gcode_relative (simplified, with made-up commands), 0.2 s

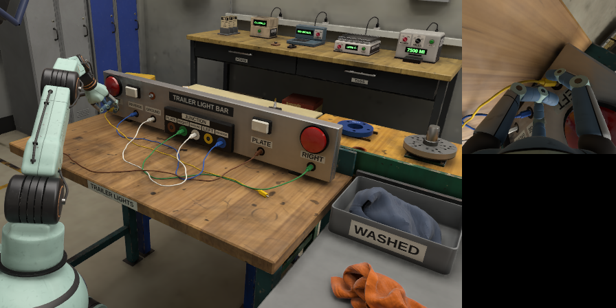R 589 457 906, 54 0 -84, 84 1 54, 28, tips 0 24 114, 18 11 147, -19 10 147. Base. Camera -487 -884 1485, 76 50 -42, 57 -82 4

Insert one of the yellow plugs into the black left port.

G91 G1 X-3.2 Y-0.4 Z-1.9 A0.0 B0.0 C0.0 S27.3
